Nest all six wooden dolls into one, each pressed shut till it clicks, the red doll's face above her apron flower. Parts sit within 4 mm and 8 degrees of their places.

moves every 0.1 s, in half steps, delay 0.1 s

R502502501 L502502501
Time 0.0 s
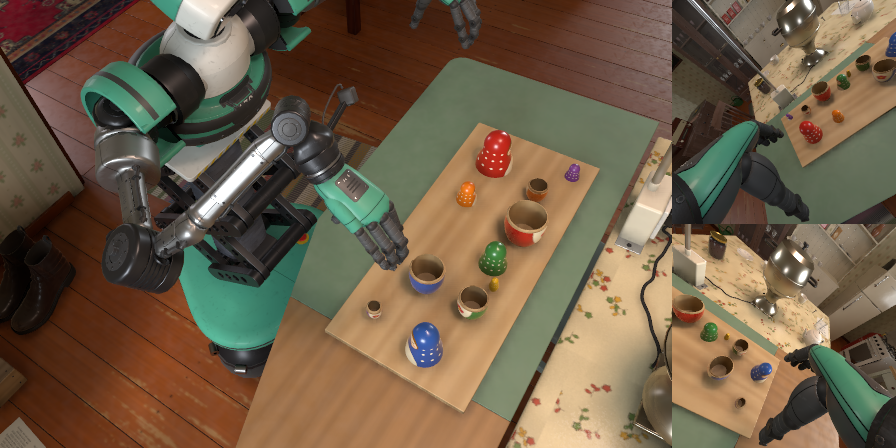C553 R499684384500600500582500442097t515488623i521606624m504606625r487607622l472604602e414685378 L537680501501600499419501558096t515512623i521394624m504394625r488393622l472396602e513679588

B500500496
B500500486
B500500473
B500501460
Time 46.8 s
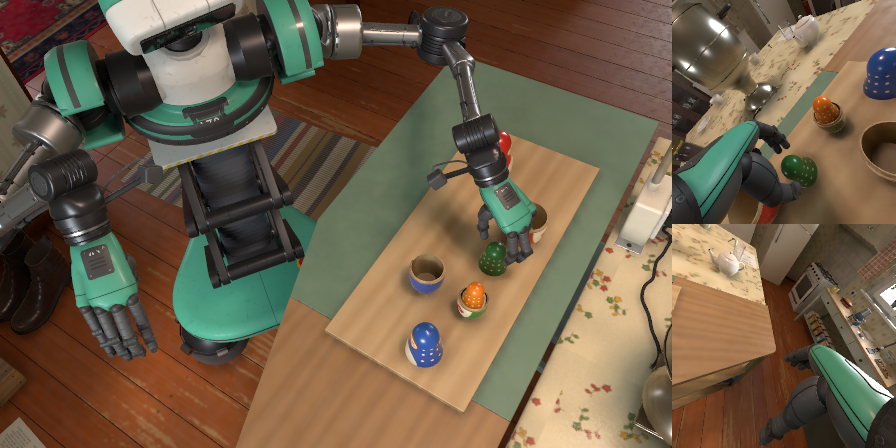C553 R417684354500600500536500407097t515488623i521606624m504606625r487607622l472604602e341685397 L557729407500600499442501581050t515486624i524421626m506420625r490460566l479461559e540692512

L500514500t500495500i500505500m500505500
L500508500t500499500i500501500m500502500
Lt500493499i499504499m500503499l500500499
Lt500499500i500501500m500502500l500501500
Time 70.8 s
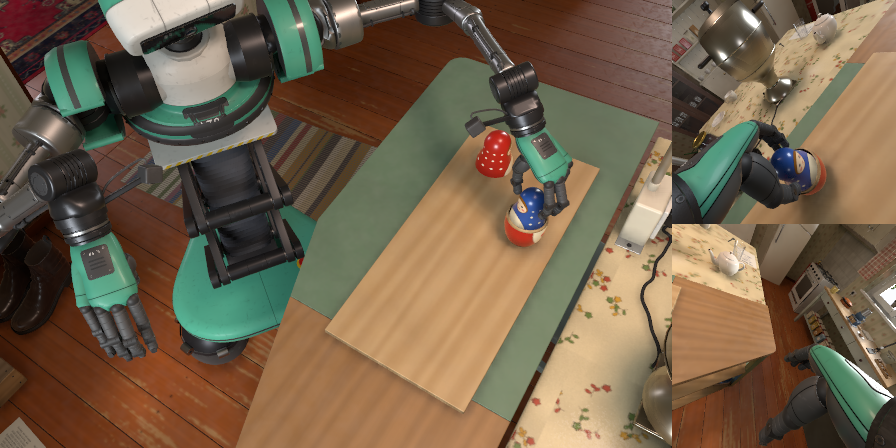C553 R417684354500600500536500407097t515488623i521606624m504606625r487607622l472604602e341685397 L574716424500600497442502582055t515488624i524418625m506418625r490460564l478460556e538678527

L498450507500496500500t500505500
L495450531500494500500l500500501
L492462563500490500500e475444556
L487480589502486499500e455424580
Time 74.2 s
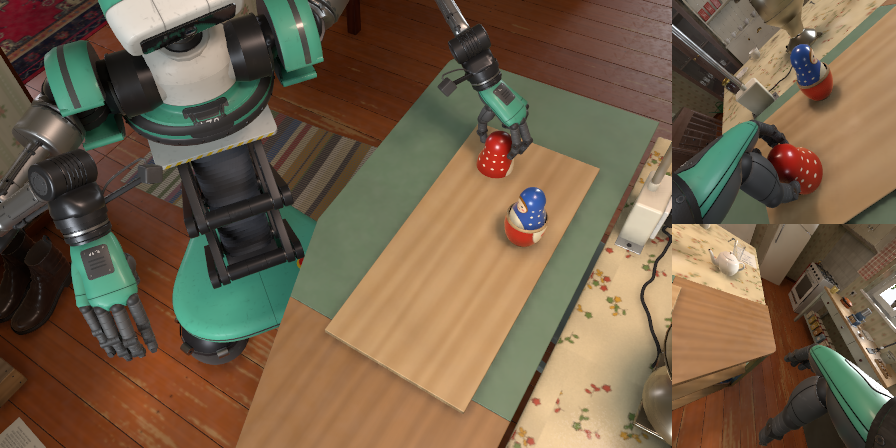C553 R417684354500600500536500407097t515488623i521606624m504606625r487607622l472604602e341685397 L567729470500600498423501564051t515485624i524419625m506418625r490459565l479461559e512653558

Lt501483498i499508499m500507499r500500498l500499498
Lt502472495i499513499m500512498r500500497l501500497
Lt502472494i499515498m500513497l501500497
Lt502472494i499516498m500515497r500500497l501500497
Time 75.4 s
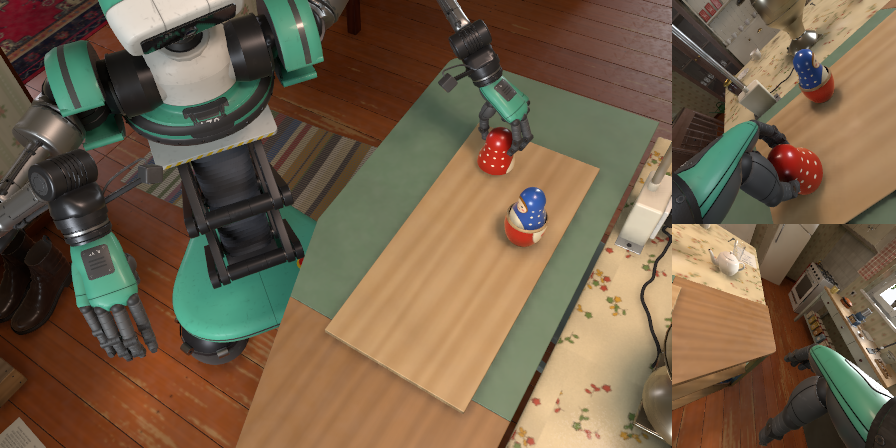C553 R417684354500600500536500407097t515488623i521606624m504606625r487607622l472604602e341685397 L567726470500600499423501564048t515484624i524421625m506421625r490459558l479460553e511653558

L504434478500508500500e504510501
L507426467500510500500
L506426452500512500500
L509428439500514500500
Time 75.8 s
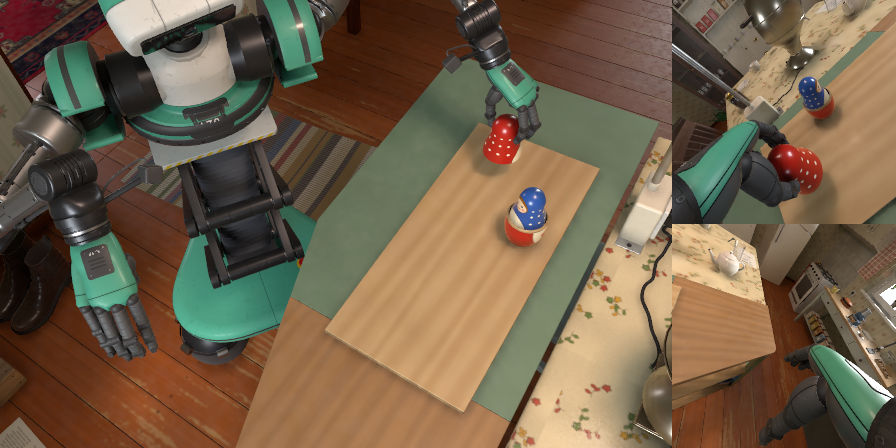C553 R417684354500600500536500407097t515488623i521606624m504606625r487607622l472604602e341685397 L568711465500600499428501569048t515484624i524421625m506421625r490458556l478459552e512654558

L510434428500514500500
L510440424498514501500
L511448417498512501500
L509454414500512500500
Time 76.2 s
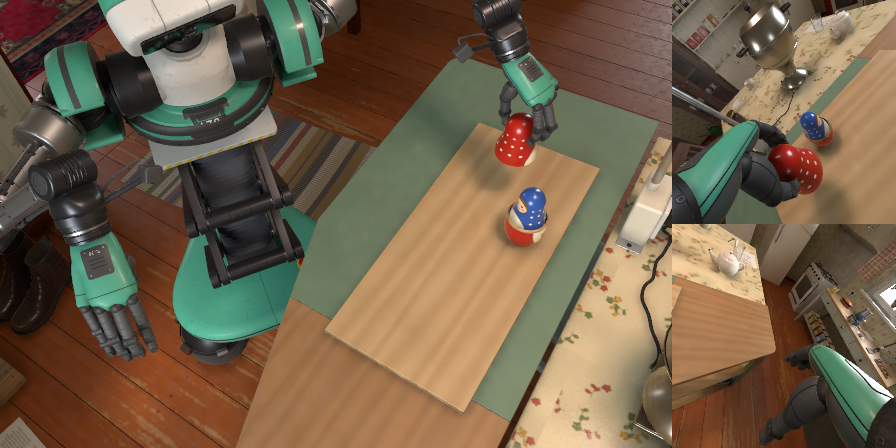C553 R417684354500600500536500407097t515488623i521606624m504606625r487607622l472604602e341685397 L570698449499600498435501576048t515484624i524421625m506421625r490458556l478459552e522658549

L509464414500512500500
L511476417499512498500
L510502424499512498500
L509530433498510501500e528590414
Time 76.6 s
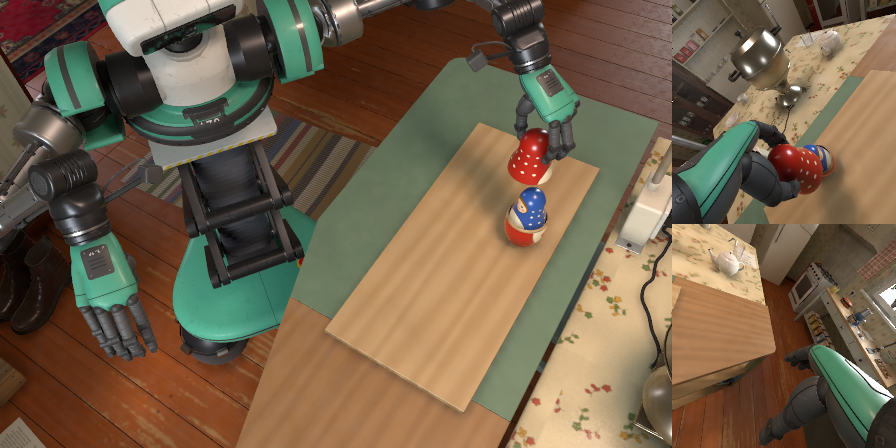C553 R417684354500600500536500407097t515488623i521606624m504606625r487607622l472604602e341685397 L572691432499600499442500582048t515484624i524421625m506421625r490458556l478459552e536672531

L505550453498508501500
L501558481499504498500
L499558498
L499544502
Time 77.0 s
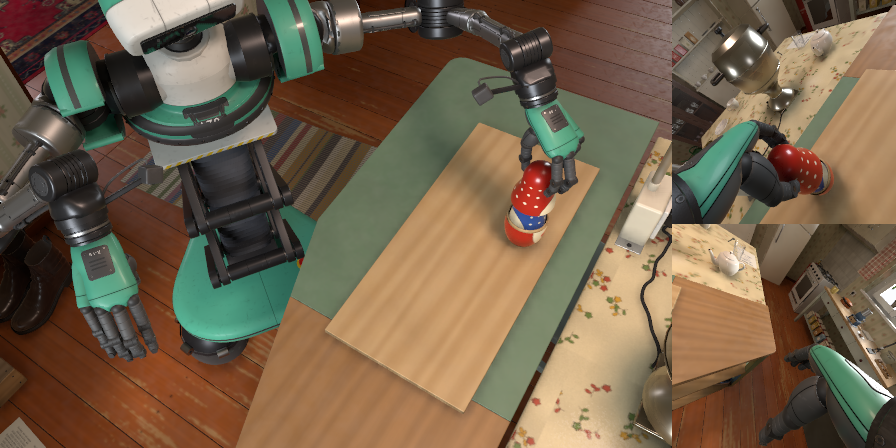C553 R417684354500600500536500407097t515488623i521606624m504606625r487607622l472604602e341685397 L574702424499600499446500584048t515484624i524421625m506421625r490458556l478459552e540683521

L500532500
L500522500
L500512500
L498504501
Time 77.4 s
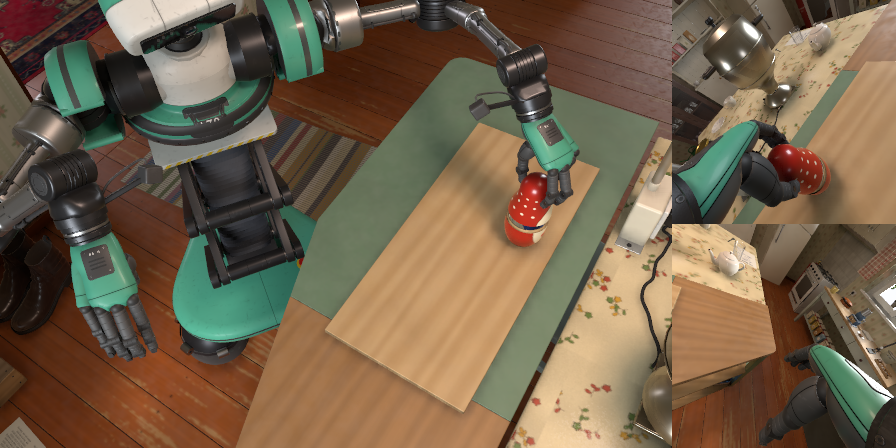C553 R417684354500600500536500407097t515488623i521606624m504606625r487607622l472604602e341685397 L574709424499600499446500584048t515484624i524421625m506421625r490458556l478459552e539680524

L498502501
hold
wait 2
L501500502
L500504500
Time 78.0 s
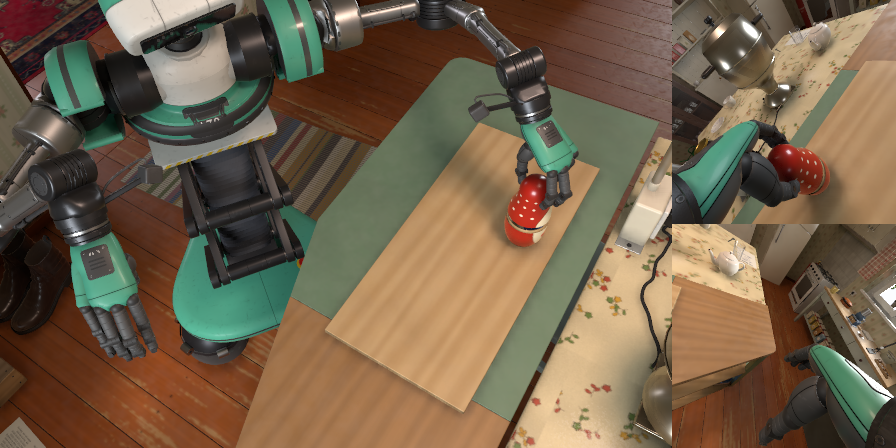C553 R417684354500600500536500407097t515488623i521606624m504606625r487607622l472604602e341685397 L573710423499600499446501584048t515484624i524421625m506421625r490458556l478459552e539679525

L500506500500498500500
L500508500
L500508500
L498508501
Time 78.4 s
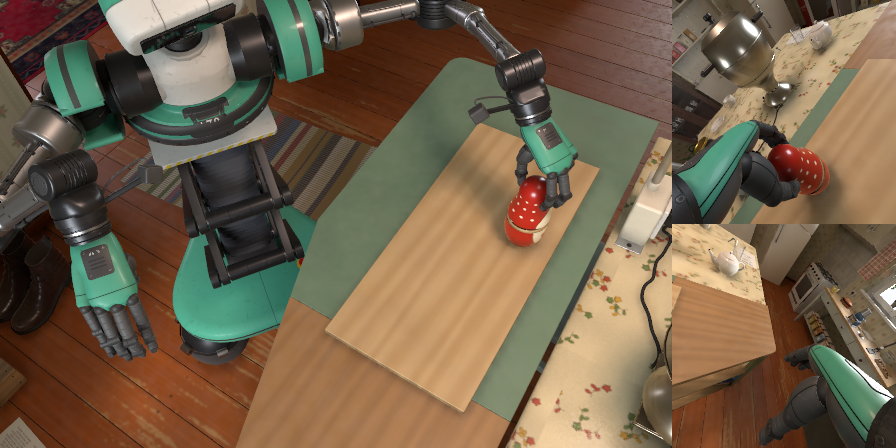C553 R417684354500600500536500407097t515488623i521606624m504606625r487607622l472604602e341685397 L574711423499600499446501584048t515484624i524421625m506421625r490458556l478459552e539679525

L498510501
L500510500
L500510500
L501510502
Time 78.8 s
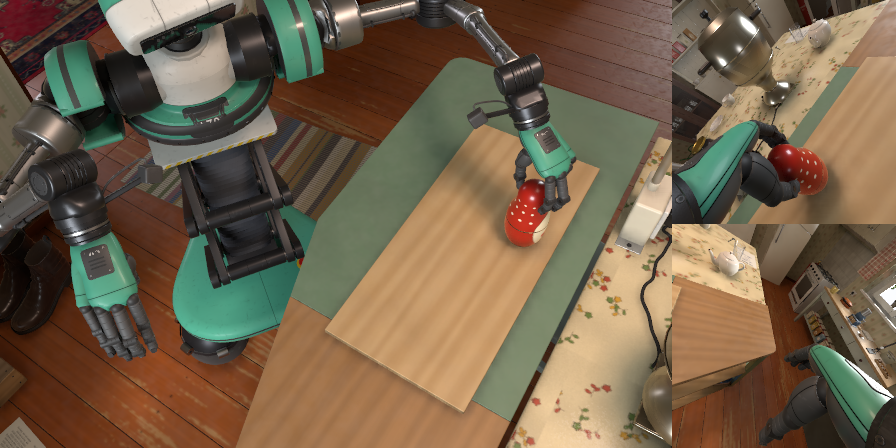C553 R417684354500600500536500407097t515488623i521606624m504606625r487607622l472604602e341685397 L573713423499600499446501584048t515484624i524421625m506421625r490458556l478459552e538678525

L501514502
L500518500
L500522500
L502502499500500500500
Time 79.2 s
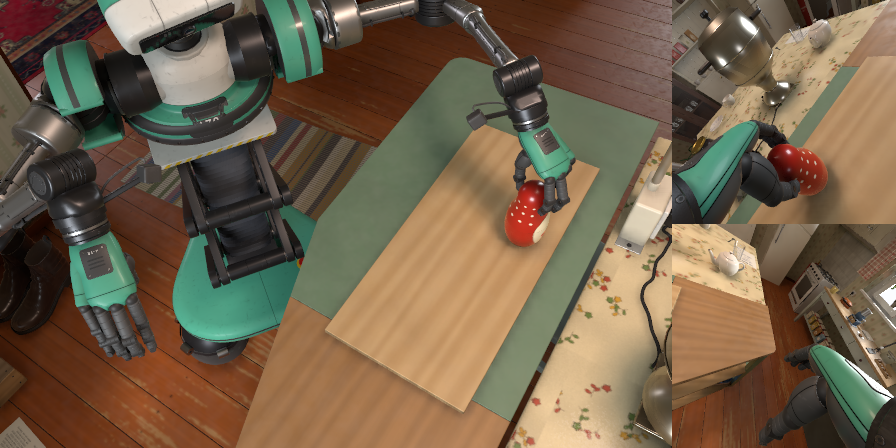C553 R416684355500600500536500407097t515488623i521606624m504606625r487607622l472604602e341685397 L573714423500600498446502584048t515484624i524421625m506421625r490458556l478459552e538678526

hold
L502502499
hold
hold
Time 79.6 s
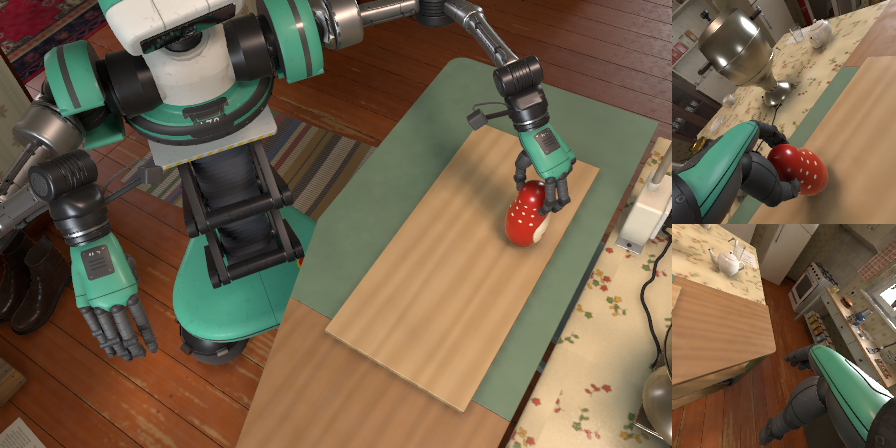C553 R417684354500600500536500407097t515488623i521606624m504606625r487607622l472604602e341685397 L573714423500600498446502584048t515484624i524421625m506421625r490458556l478459552e538678526

hold
Lt503472494m500513497r500499499l500499499
Lt501487498i499507499m500506499r500499500
Lt500501500i500499500m500500501r500501500l500500501
Lm500499500r500501500l500501501
Lt500501500i500498500m500498500
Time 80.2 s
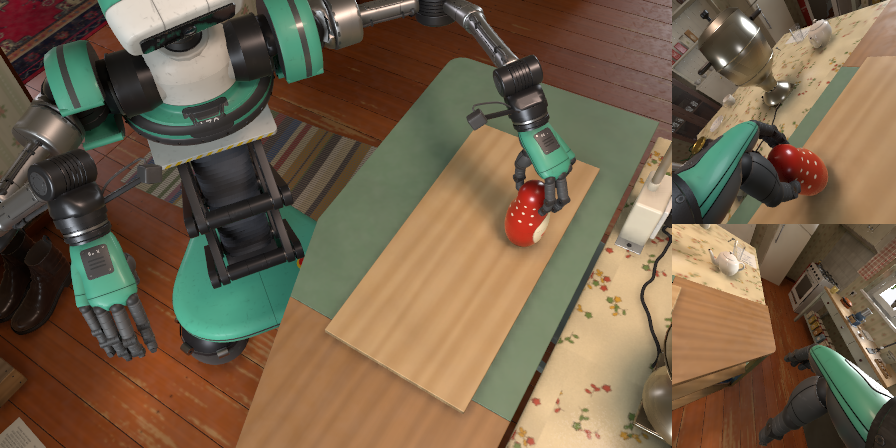C553 R417684354500600500536500407097t515488623i521606624m504606625r487607622l472604602e341685397 L573714423500600498446502584051t515485624i524420625m506420626r490458556l478458551e538678526

Lt500501500i500498500m500498499
Lt500503500i500497500m500497500
Lt500505500i500496500m500497500r500501504l501501502
Lt500503500i499500500m500500501l501502503
L498492501t500506500i499495500m500495500r500501507l501502504
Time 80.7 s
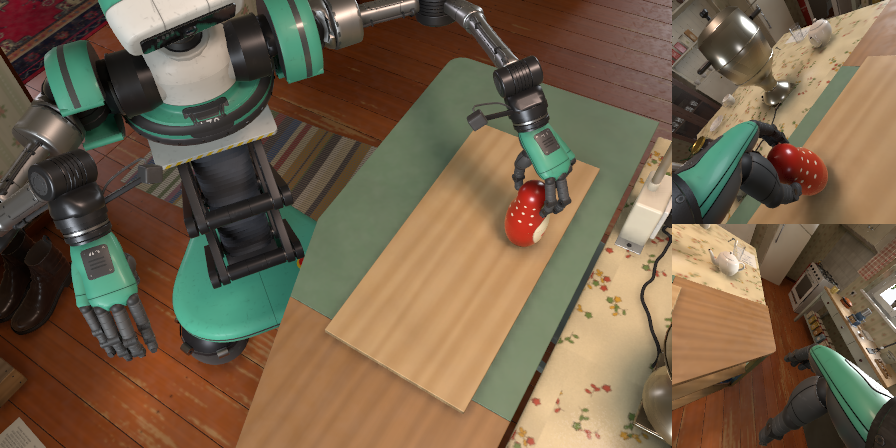C553 R417684354500600500536500407097t515488623i521606624m504606625r487607622l472604602e341685397 L574714423499600498446501584057t515489624i524416625m506416625r490459557l478459552e538678526

L498482501t500509500i500492500m500491500l501501505
L500466500i500492500r500500504
L500454500m500495500
L493442506m500499500r500500502l500500502
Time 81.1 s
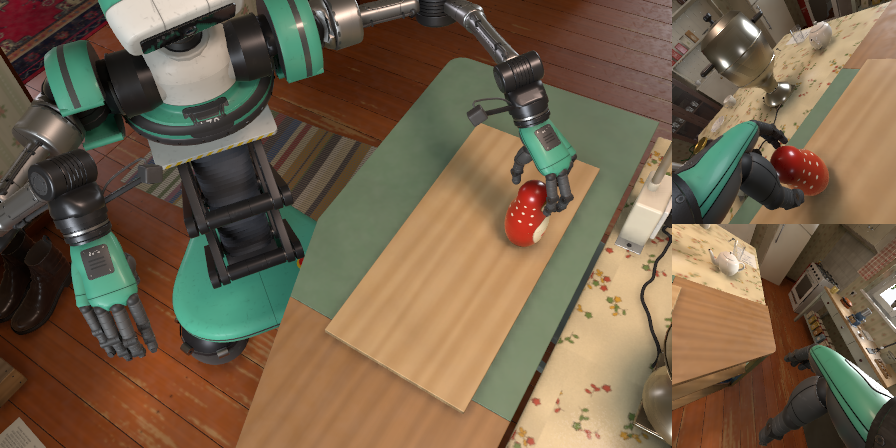C553 R417684354500600500536500407097t515488623i521606624m504606625r487607622l472604602e341685397 L573711423500600498446502584073t515497625i524409626m506409625r490460564l479461558e538678525

L481436514
L463438530
L444450544
L437468548
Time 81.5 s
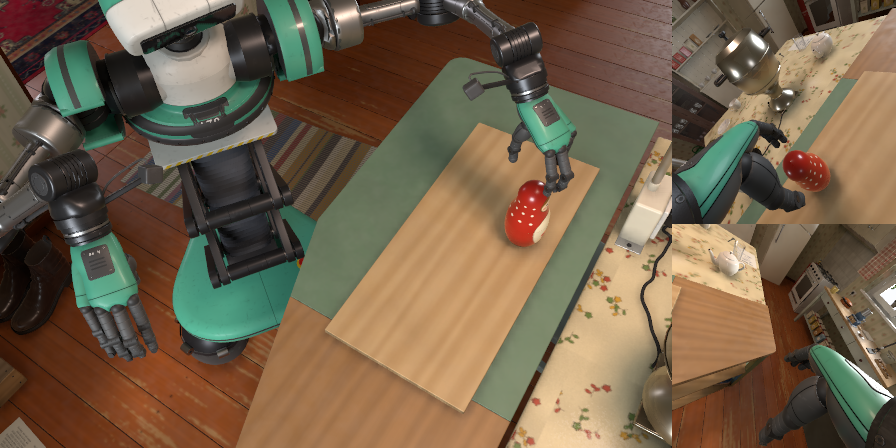C553 R417684354500600500536500407097t515488623i521606624m504606625r487607622l472604602e341685397 L569698426500600498446502584076t515499624i524408626m506408625r490460566l479461560e538675527

L442482545
L456494534
L471498523
L485496513
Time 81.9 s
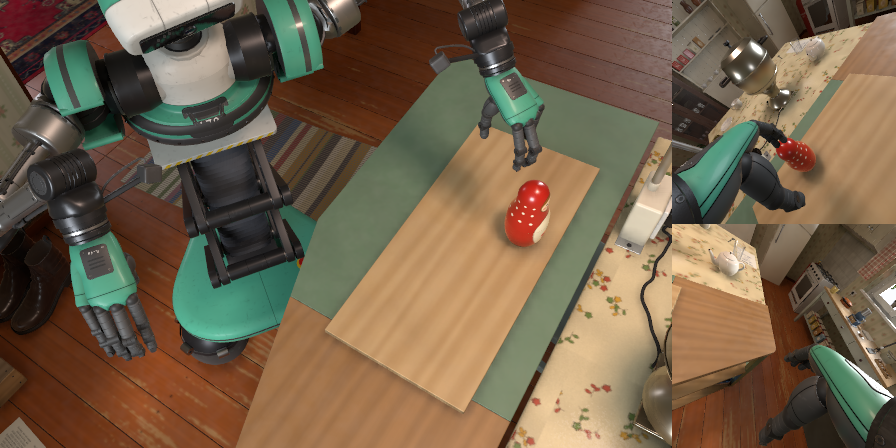C553 R417684355500600500536500407097t515488623i521606624m504606625r487607622l472604602e341685397 L558693436500600498446502584076t515499624i524408626m506408625r490460566l479461560e530660540

L493490506
L498490501
L500492500
hold
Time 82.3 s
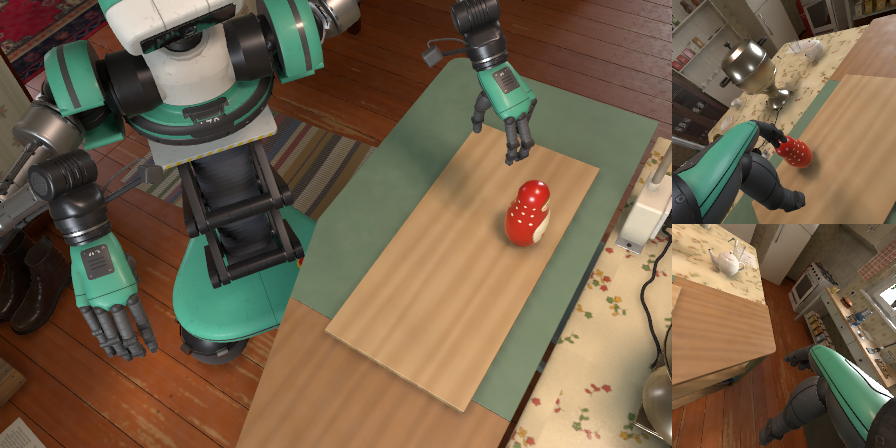C553 R417684354500600500536500407097t515488623i521606624m504606625r487607622l472604602e341685397 L556692437500600498446502584076t515499624i524408626m506408625r490460566l479461560e528659541

hold
L500498500
hold
hold
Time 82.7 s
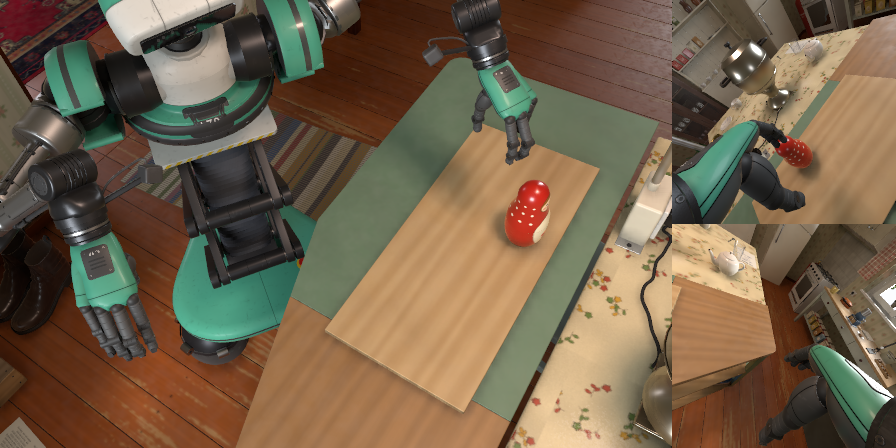C553 R417684354500600500536500407097t515488623i521606624m504606625r487607622l472604602e341685397 L556692437500600498446501584076t515499624i524408626m506408625r490460566l479461560e528659541

hold
hold
hold
hold
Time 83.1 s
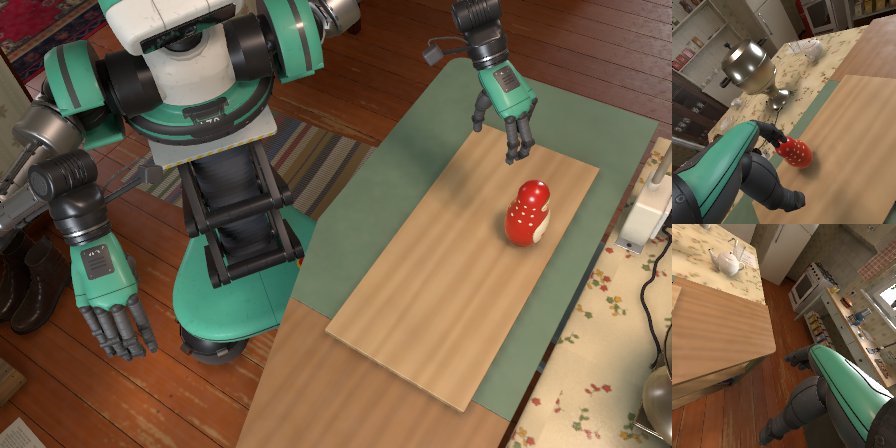C553 R417684354500600500536500407097t515488623i521606624m504606625r487607622l472604602e341685397 L556692437500600498446501584076t515499624i524408626m506408625r490460566l479461560e528659541

done
